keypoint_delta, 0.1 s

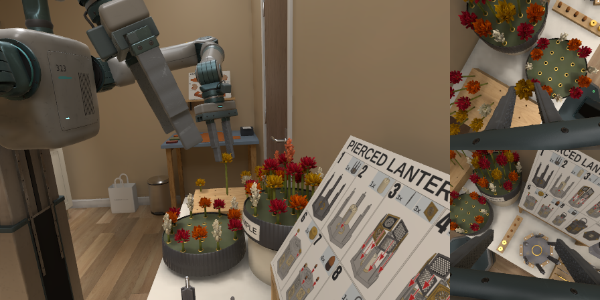R -71 58 394, 35 93 14, 37 0 -93, 128. L -12 213 824, 13 98 -16, -78 1 -62, 38. Base. Camera 475, -1 23 97, 100 5 0

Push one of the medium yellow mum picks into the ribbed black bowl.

R500500500500500500500500500 L459504450504500503495500495 B500500500
